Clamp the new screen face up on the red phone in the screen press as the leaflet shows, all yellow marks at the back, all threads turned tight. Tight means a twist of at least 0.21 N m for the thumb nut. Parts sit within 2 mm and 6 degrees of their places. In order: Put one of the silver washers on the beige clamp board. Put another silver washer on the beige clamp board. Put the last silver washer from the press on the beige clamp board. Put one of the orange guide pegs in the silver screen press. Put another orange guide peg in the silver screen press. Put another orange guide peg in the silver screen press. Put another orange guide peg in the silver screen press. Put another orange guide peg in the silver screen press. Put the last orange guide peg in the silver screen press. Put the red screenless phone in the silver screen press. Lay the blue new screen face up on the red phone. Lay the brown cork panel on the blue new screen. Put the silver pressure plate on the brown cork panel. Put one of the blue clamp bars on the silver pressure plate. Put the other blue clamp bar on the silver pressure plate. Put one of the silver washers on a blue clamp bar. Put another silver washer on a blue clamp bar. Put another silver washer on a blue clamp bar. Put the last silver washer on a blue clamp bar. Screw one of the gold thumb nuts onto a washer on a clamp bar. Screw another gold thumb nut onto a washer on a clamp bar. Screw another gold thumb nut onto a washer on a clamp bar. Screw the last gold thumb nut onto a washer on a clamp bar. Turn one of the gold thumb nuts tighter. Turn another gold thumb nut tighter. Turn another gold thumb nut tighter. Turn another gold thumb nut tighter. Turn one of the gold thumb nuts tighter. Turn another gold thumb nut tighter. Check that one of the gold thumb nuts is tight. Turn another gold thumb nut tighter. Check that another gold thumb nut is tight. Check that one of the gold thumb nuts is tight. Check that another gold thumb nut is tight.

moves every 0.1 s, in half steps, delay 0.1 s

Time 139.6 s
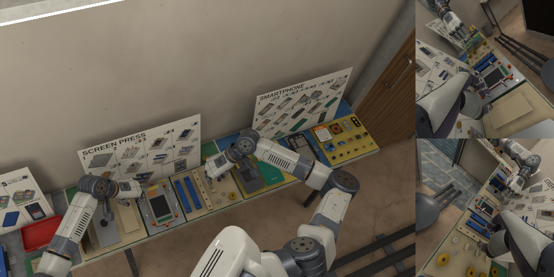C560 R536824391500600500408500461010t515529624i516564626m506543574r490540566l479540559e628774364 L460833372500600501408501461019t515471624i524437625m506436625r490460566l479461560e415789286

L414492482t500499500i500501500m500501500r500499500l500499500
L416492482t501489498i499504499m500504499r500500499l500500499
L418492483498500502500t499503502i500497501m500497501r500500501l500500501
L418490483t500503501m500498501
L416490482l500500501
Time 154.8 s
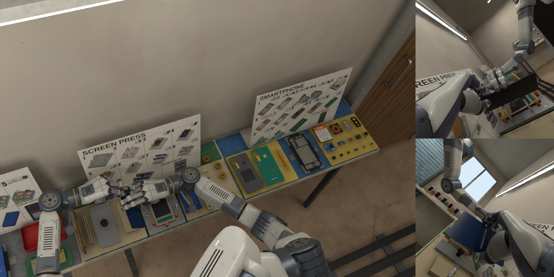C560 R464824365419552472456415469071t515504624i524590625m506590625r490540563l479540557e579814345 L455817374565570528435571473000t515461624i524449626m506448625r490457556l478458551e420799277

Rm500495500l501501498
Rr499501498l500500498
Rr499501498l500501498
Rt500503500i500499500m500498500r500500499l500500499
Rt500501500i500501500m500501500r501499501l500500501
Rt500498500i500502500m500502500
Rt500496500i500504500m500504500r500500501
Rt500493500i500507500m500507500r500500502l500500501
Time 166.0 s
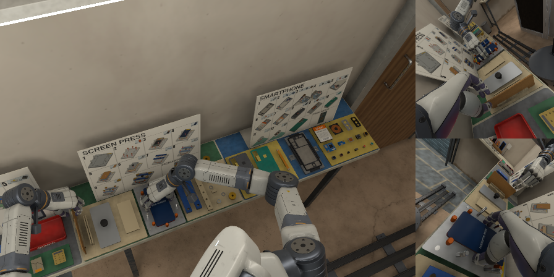C560 R486848378498600499408498461083t514498624i524596625m507596626r490541561l478540555e587790370 L414829360500600500408500460016t515468625i523437625m506437625r490460566l479461560e405780275

Ri500499500m500499500r500499503l500500502
Rt500501500r500500502l501499504
Rt500508501i500497500m500497500r500500501l501499502
Rt500513502i500495501m500495500r500501498l501500499
Rt500514502i500495501m500494500r500500497
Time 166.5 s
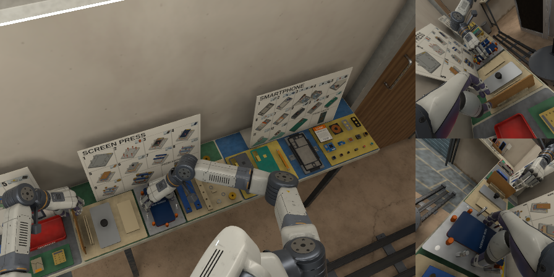C560 R486848378498600499408498461082t515497624i524594625m506595625r490540565l479539559e587790370 L414829360500600500408500460016t515468625i523437625m506437625r490460566l479461560e405780275

Rt500499500i500503500m500502500r500500501l500500501
Rt500495499 L500508502
Rt500493498 L500516502
Rt500495499l500499501 L500526502500502502500
Rt500496499 L500530500
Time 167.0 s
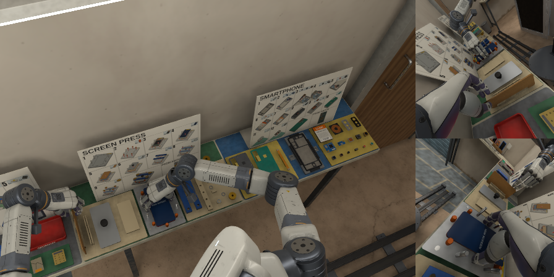C560 R486848378498600499408498461083t515498624i524596626m507595626r490540566l479540559e586790370 L414831360500600500408500460016t515468625i523437625m506437625r490460566l479461560e405780275

L502528500
Rt500499500 L500522500
Rt500501500 L500514500
Rt500502501 L500510500
Rt500503501
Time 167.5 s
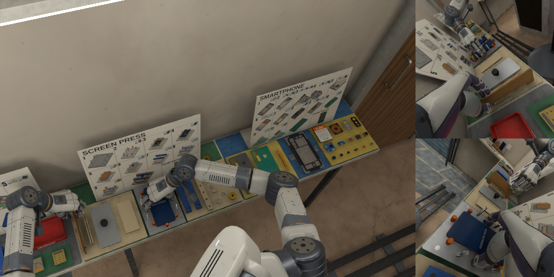C560 R486848378498600499408498461086t515495624i524596626m506596625r490540566l479539560e587790370 L414836360500600500408499461016t515468625i523437625m506437625r490460566l479461560e407782275

L500502500
Rt501503500
hold
Rt501503500
Lt500494500i500505500m500505500
hold
Lt500494500i500505500m500505500
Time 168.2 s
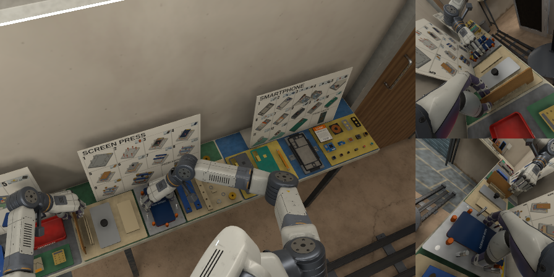C560 R486848378498600499408498461083t515498624i524596626m506596625r490540566l479539560e587790370 L414836360499600500408499461011t515466625i524440625m506440625r490460566l479461560e407782275

Lt500494500i500505500m500505500
Lt500494500i500505500m500505500
Rt500502501 Li500505500m500505500
Lt501495498i500501499m500501499
Lt501490496i499503498m500503498r500499498l500500498
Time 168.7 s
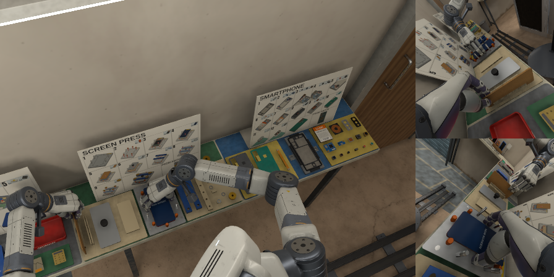C560 R486848378498600499408498461083t515498625i524596626m506596625r490540566l479539560e587790370 L414836360499600500408499461000t515461626i524446626m507446626r490460566l479461560e407782275

Rt500501500 Lt502485494i498505497m499505496r500500497
Li498507498m499506497r500500497l501500497
Lt501487495r500500497
Lr500500497l501500497
Lr500500497
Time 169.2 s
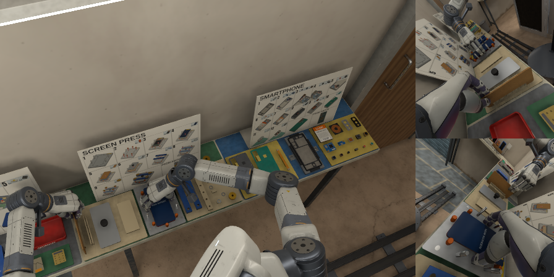C560 R486848378498600499408498461083t515498625i524596626m506596625r490540566l479539560e587790370 L414836360499600500408499461000t515458624i523445626m506445625r490460562l479461556e407782275

hold
Li499506497r500499497l500500498
hold
Rt499498500i500502500m500503500 L500494500
Rt499497500 L500482500r500499498l500499498
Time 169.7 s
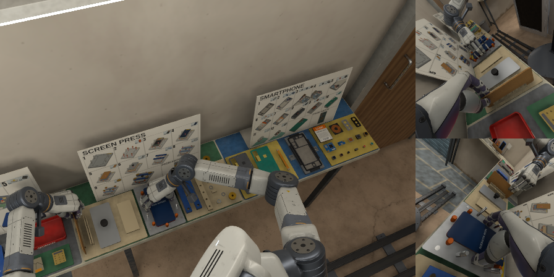C560 R486848378498600499408498461084t515498625i524597626m506596625r490540566l479539560e587790370 L414836360500600500408499461000t515458624i523445625m506445625r490459558l479461553e407782275

R500494500m500502500 L500470500
R500478500t500498500 L500466500
R494458497496500510500 L512468504503500492500r499499499l500499499
R485446490490500525500 L535474512507500481500
R477434480483500540500 L558476519513500468500e508514499
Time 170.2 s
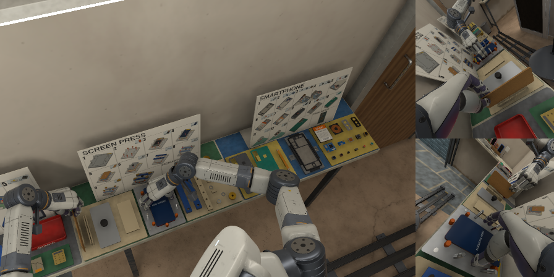C560 R485841377491600497408491461089t515495625i524598626m507598625r490540566l479539560e589789370 L416829361504600502408505461000t515458624i523445625m506445625r490458556l478459551e406781275

R470424475477498553500t500501500 L577476525517500458500
R464416472476498559500 L583472526520498453500
R462416472474500563500 L589472528520498451500
R466424474477500555500 L587474528520500453500
R473442479481500545500 L589474528520500453500
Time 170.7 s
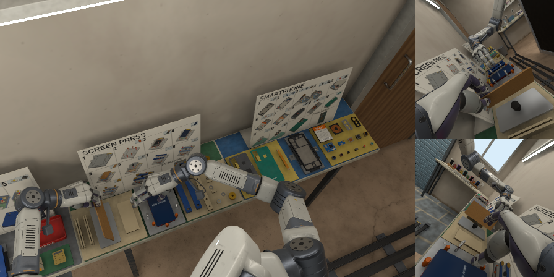C560 R476822369449583478424445467088t515496625i524598626m507598625r490540566l479539560e593799362 L437822368540590518417544465000t515458624i523445625m506445625r490458556l478459551e411789275

R480458487487500532500 L581478525518500454500
R487474492491502521500e495518483 L568482521514500462500
R493482495494500513500 L550486516511500471500
R497492495497500508500 L533492511507500483500
R496496497 L519496505506500489500
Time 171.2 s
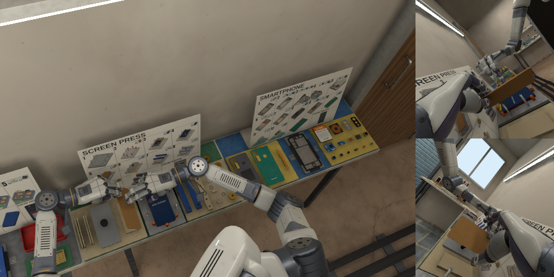C560 R472814367435571472435430472088t515496625i524598626m507598625r490540566l479539560e592803357 L453817373563573527433569471000t515458624i523445625m506445625r490458556l478459551e419798278

R498498500500500502500 L510498504
L506498501501500496500
hold
hold
hold
hold
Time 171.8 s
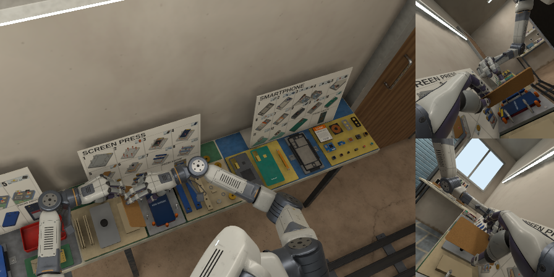C560 R472814367435571472435429472088t515496625i524598626m507598625r490540566l479539560e591804357 L455817374565570528435571472000t515458624i523445625m506445625r490458556l478459551e420799278

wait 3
R488512496498500502500
R477524494497502504500
R471528491497502504500
R475524492
R481518493
R488514496
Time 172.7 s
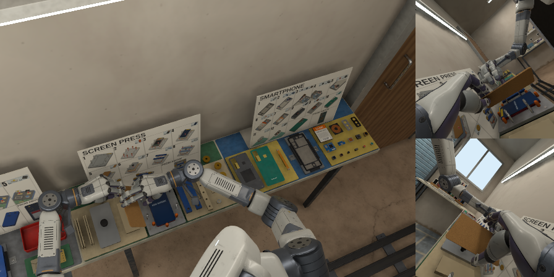C560 R467819365433569472436427473088t515496625i524598626m507598625r490540566l479539560e586807354 L455817374565570528435571472000t515458624i523445625m506445625r490458556l478459551e420799278

R492508497
R496506497
hold
hold
Lt501488496m500507497r500499500l500499500
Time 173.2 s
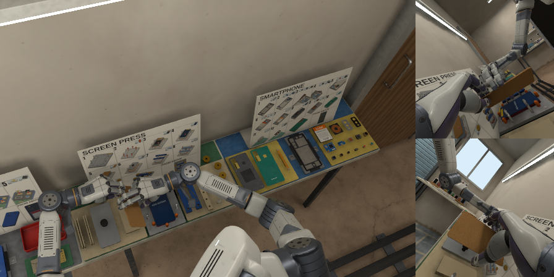C560 R465821365433569472436427473088t515496625i524598626m507598625r490540566l479539560e585807354 L455817374565570528435571472000t515459624i523445625m507445625r490457556l478458551e420799278

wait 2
Rt500511500i500489500m500489500
Rt500503501i500499500m500498500
Rt500501500i500498500m500497500
Rt500501499i500497499m500495499
Rt500506499i500497500m500495500
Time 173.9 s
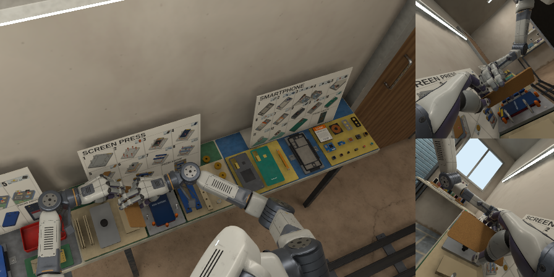C560 R465821365433569472436428473076t515501625i524592626m507592625r490540566l479539560e585807354 L455817374565570528435571472000t515459624i523445625m507445625r490457556l478458551e420799278

Rt500502499i500496500m500496500
Ri500499500m500499500
Rt500504501i500497500m500496500r500500499l500501499
Rr500500497l501500497
Rt500506501i500497500m500496500l501500497
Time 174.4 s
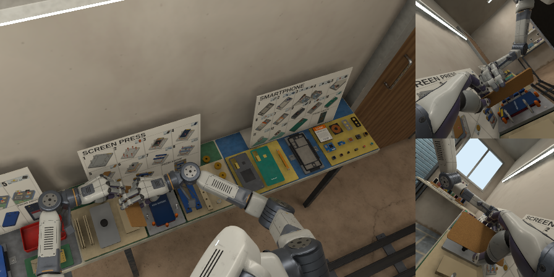C560 R465821365433569472436427473071t515503625i524589626m507589625r490540565l479539558e585807354 L455817374565570528435571472000t515459625i523445625m507445625r490457556l478458551e420799278

Rr500500497l501500497
Ri500497500r500500497
Rl500501498
Rt501506500r499501498 Lt501491497i499505499m499505498
Lt500497499i500502499m500502499
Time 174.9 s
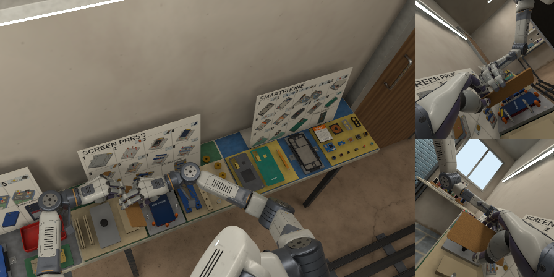C560 R465821365433569472436427473071t515503625i524589625m507589625r490540560l479540555e585807354 L455817374565570528435571472000t515459625i523445625m507445625r490457556l478458551e420799278

Lt500501500i500499500m500499500
Lt500503500i500497500m500497500
Lt500505500i500495500m500495500
Lt500510500i500492500m500492500r500502504l501502502
Lt500507500i500496500m500495500r500501504l501503504
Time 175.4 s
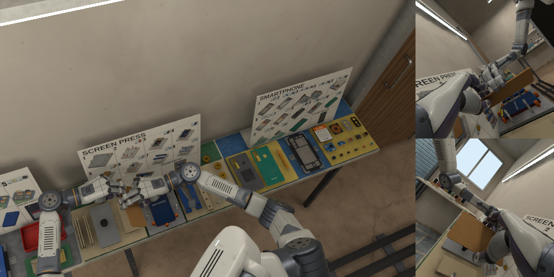C560 R465821365433569472436428473071t515503625i524589625m507589625r490541560l479540554e585807354 L455817374565570528435571472010t515465625i524440625m507440625r490458557l478458551e420799278

Li500498500r500502507l500501504
Ll500501503
Lr500500503
Lr500500502l500500502
Lr500500502l501500502
Lr500500502
Ll501500502
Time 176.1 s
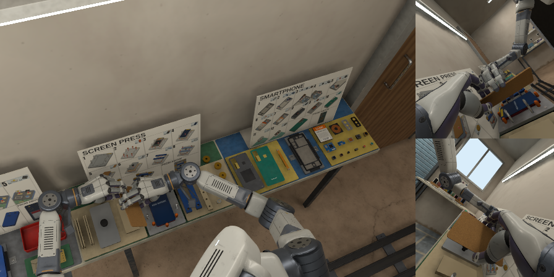C560 R465821365433569472436428473071t515503625i524589625m507589625r490541560l479540554e585807354 L455817374565570528435571472017t515469625i524438625m507437625r490460565l479461558e420799278

L492492497t500511500i500488500m500489500r500500501
L479478491t500513500i500487500m500487500e483486491
R498500500 L464462486e474478486
L455452481e472474485
R506506503501500492500 L445452477e474474484
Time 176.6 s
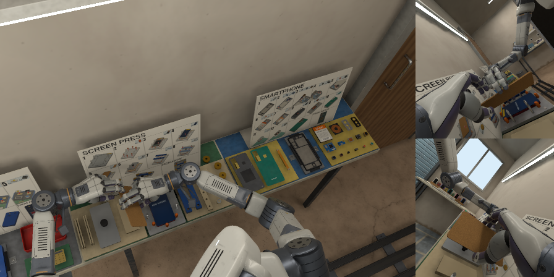C560 R465821365433569472436427474071t515503625i524589625m507589625r490541560l479540554e585807354 L449811371565570528435571472042t515482625i524425625m507425625r490460566l479461559e416796276

R518516511507500481500t499506500r500501499l500501499 L435462473e475474482
R531526519513498468500 L444490473496500510500
R539534524517498456500 L469526477490500525500
R543538525520500451500 L495560479483500542500
R544542527522500449500e513436555 L506582477479500553500
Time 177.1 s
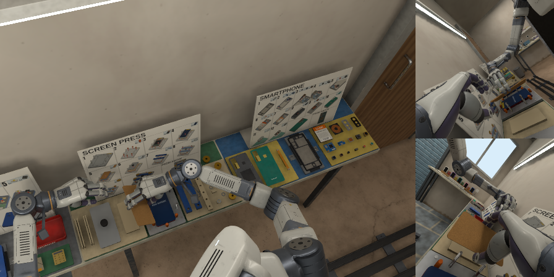C560 R473828369455587480420451466071t515503624i524588625m507589625r490542559l478541554e589798363 L439812365555580523426559468042t515482625i524425625m507424625r490460566l479461559e411791271

R545542525520500449500 L506592475476500559500
R544542527520498449500 L506596473474500563500
R539540524520500453500 L504588476477500555500
R531536521517500460500 L503568482483500544500
R522530514513500472500 L502550486489500533500
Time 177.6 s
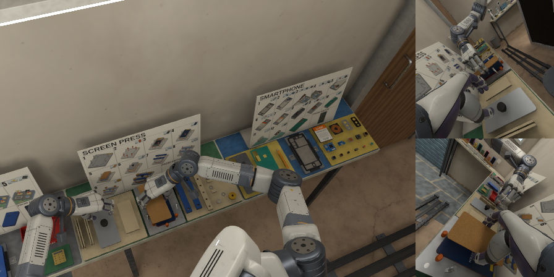C560 R484838376492600496408491461071t514503624i524588625m507589625r490542559l478541553e588787372 L438834359513599506409514461042t515482625i524425625m507424625r490460566l479461559e408787269

R513526508 L504530490493500521500
R506520503 L503518494496500514500
R500514500 L502510498497500508500
R498508500
Rt501506500m500496499 L500502500
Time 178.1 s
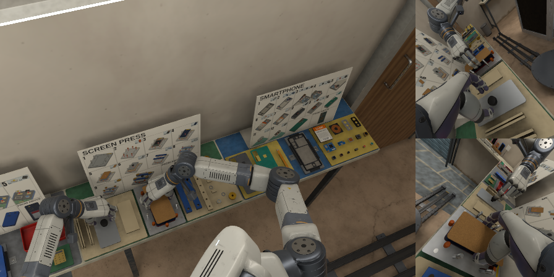C560 R486843377498600499408498461071t514503624i524588625m507589625r490542559l478541554e587787372 L439838357501600501408502461042t515482625i524425625m507424625r490460566l479461559e408787270

hold
hold
hold
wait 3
R502500500
R502502498502504498500
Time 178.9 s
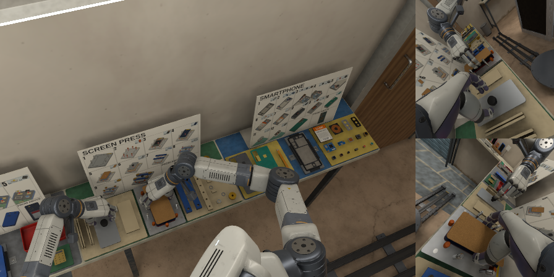C560 R486843377498600499408498461071t515503624i524588625m507588625r490542559l478541554e587787372 L438838357501600501408502461042t515482625i524425625m507424625r490460566l479461559e408787270

R502506498
R502510498
R502512500
R500514500
R500514500
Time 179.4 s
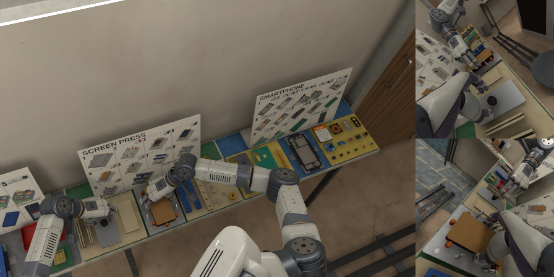C560 R486845377499600500407499462071t515503624i524588625m507588625r490542559l478541554e587788371 L438838357501600501408502461042t515482625i524425625m507424625r490460566l479461559e408787270

R500514500
R500512500
R498508500
hold
R500502500
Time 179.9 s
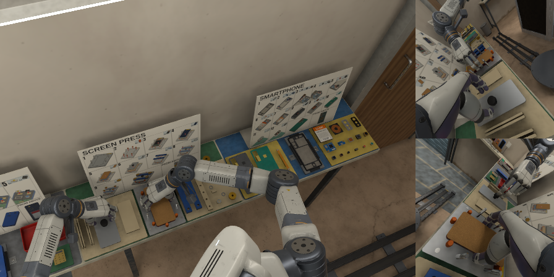C560 R486847377499600500407499462071t515503624i524588625m507588625r490542559l478541554e587788371 L439838357501600501408502461042t515482625i524425625m507424625r490460566l479461559e408787270

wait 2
Rt500504500i500499500m500498500
Rt500501500m500499500
Rt500498500i500502500m500502500
Rt500496500i500504500m500504500
Rt500494500i500507500m500507500r500500501l500500501
Rt500497500r500498503l500498503
Rr500498503l500499504
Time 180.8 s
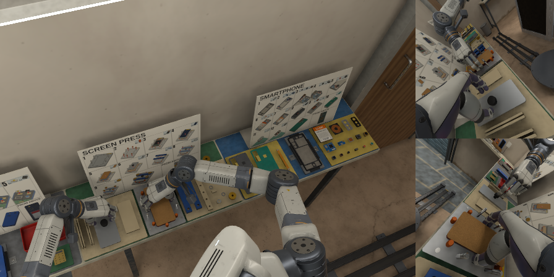C560 R486847377499600500407499462082t515497624i524594625m507594625r490541560l478541554e587789371 L438838357501600501408502461042t515482625i524425625m507424625r490460566l479461559e408787270

Rr500498503l500500502
Rr500500502l501500502
Rr500500502
Rr500500502
Rr500500502l500500501
hold
Rr500501501l500499501 L500502500
R500488500 L500512500
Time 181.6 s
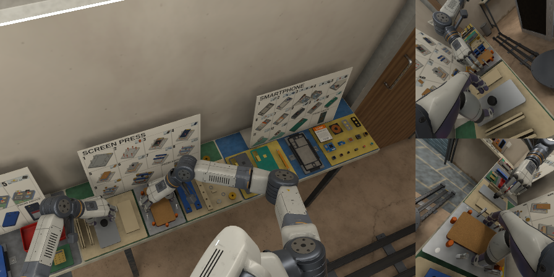C560 R486847377499600500407499462084t515497624i524596625m507596625r490539566l478540559e587789371 L438838357501600501408502461042t515482625i524425625m507424625r490460566l479461559e408787270

R500472500 L500528500
R500464500 L500532500498502500500
R500468500 L500526500
R500478500500500498500 L500516500
R500486500 L500512500
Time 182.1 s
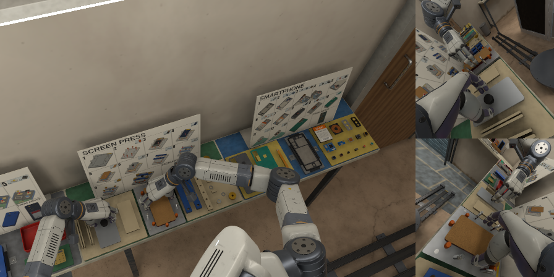C560 R486841377499600500407499462084t515497624i524596625m507596625r490540566l478539559e587786372 L438844357502600500408502461042t515482625i524425625m507424625r490460566l479461559e410789271

R500492500
hold
hold
R500502500
hold
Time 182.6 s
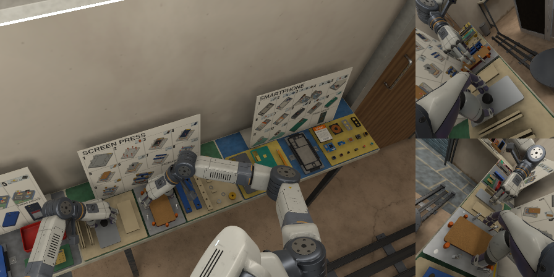C560 R486840377499600500407499462084t515497624i524596625m507596625r490540566l478539559e587786373 L438845357502600500408502461042t515482625i524425625m507424625r490460566l479461559e410790271

hold
Lt500494500i500503500m500504500
Lt500486500i500511500m500512500
Li500511500m500512500
Lt500494500m500506500
Li500505500m500504500
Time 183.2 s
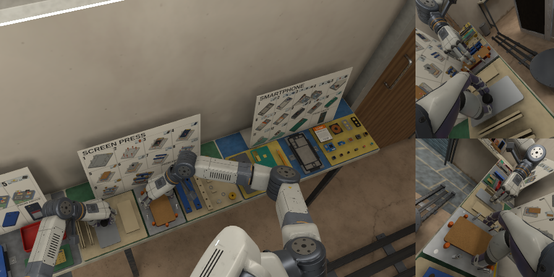C560 R486840377499600500407499462084t515497624i524596625m507596625r490540566l478539559e587786372 L438845357502600500408502461021t515471625i524435625m507435626r490460566l479461559e410789271

Lt501490497i499504499m499505498r500500499
Lt503477491i498510496m499511495r500500497l500500498
Lt503472488i498512495m499513493
Lt503476491i499511496m500511495r500500497l501500497
Lt503474490i498514496m500513495r500500497
Lt504473489m500514494r500500497l501499498
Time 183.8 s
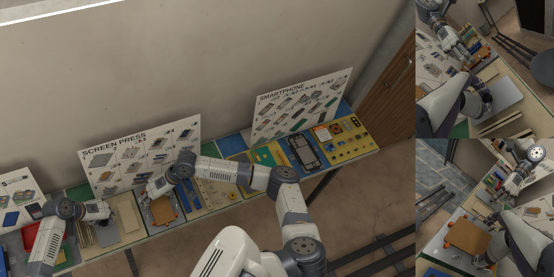C560 R486840377499600500407499462084t515497624i524596625m507596625r490540566l478539559e587786372 L438845357502600500408502461017t514468624i524436625m506437625r490460563l479460556e410790271

Lt503474490i498513496m499513495r500500497l500500498
Lt503476491i498512496m499512495r500500497l500500498
Lt503478492i498511497m499511496l500500498
R507496505t500512500i500490500m500490500 L500496500t503480493i498510497m500510496r500499497l500499498
R527490519t500514500i500488500m500487500 L500486500t502481493m500509496l500499498
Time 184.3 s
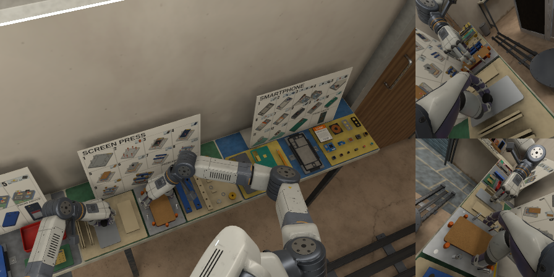C560 R486840377499600500407499462083t515498624i524595625m507596625r490540566l478539559e587786372 L438845357502600500408502461017t514469624i523436625m506437625r490460559l479460553e410790271

R551484537t500513500i500488500m500488500e543480507 L502470500t502482494i499509497
R569478550500500502500t500512500i500488500m500488500 L510444504r500499499l500499499e486478502
R580476557500498502500t500511500i500488500m500488500 L528430513e488478512
R584474560t500510500i500488500m500488500 L563440526e501490533
R582480560t500509500i500495500m500494500 L595460538m500508497r499499499
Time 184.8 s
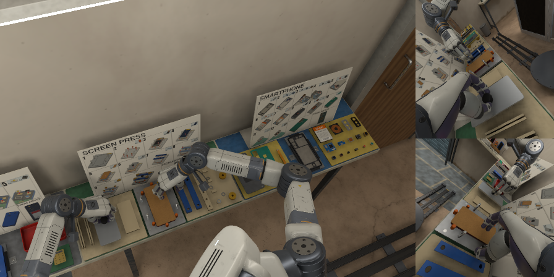C560 R500836387498600500408499462041t515519624i524574626m507574625r490540566l478539559e600781373 L441835359501600501408502461017t515469624i524436625m506437625r490458556l478458551e408786273

R576496557498498500500t500504500i500494500m500496500 L610476544
R563516547t500502500m500497500 L614478549
R538536526i500499500m499500500 L614482547
R513540508500500500500t500506499i499497499m500497499r500500499 L614482547
R500532500t500501500i500499500m500499500r499500500 L612486544
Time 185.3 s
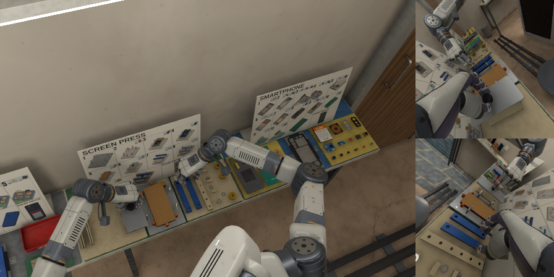C560 R514838398498600499408498461029t515525624i524568625m506569625r490540566l478539559e606781372 L468829370501600500408501461017t515469624i524436625m507437625r490458556l478458551e417790289

R498520500t500505499i500496499m500498499r500500499 L601500541
R500512500t500499501i500501501m500500501r500500501 L574528530
Rt500505500i500498500m500498500r501500500 L542546517
R500502500t500498501i500502501m500500501r500500501 L515544505
Ri500501500 L504528501
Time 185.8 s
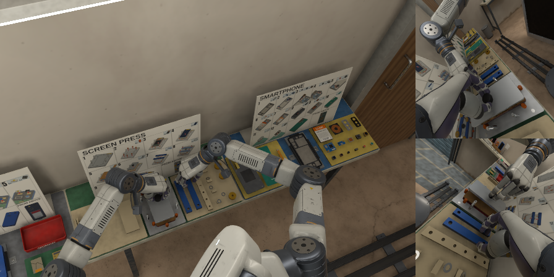C560 R514842398498600499408498461021t515529624i524565625m506566625r490540566l478539559e606782371 L486834377501600500408501461017t515469624i524436625m507437625r490458556l478458551e427795298

Rt500497500 L498516500
L500508500
hold
L500500500
hold
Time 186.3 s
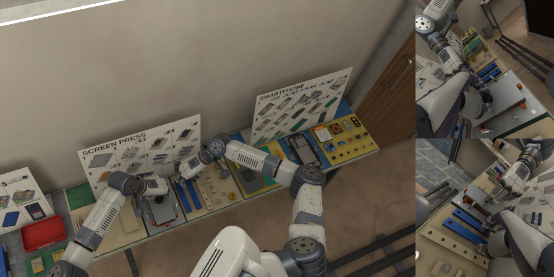C560 R514842398498600499408498461025t515527624i524566626m506566625r490540566l478539559e606782371 L486837377502600500408502461017t515469624i524436625m507437625r490458556l478458551e428795297

hold
hold
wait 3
L498500500502500498500
L496502499
L498506500
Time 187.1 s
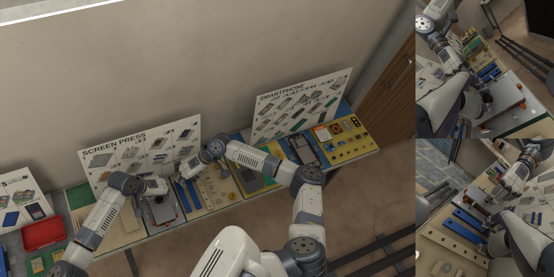C560 R514842398498600499408498461025t515527624i524566626m506567625r490540566l478539559e606782371 L486838377502600501408502461017t515469624i524436625m507437625r490458556l478458551e427796297

L498510500500500498500
L500512500
L500510500
L500506500
hold
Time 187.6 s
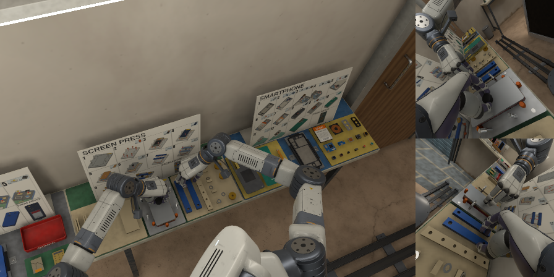C560 R514842398498600499408498461025t515527624i524566626m506567625r490540566l478539559e606782371 L486840377503600501408504461017t515469624i524436625m507437625r490458556l478458551e428797296

hold
L500502500t501487496i499507498m499507497
Lt500496499i500502499m500502499
Lt500501500i500499500m500499500
Lt500503500i500496500m500496500
Lt500505500i500495500m500494500r500500501
Lt500510500i499490500m500490500r500502503l500500503
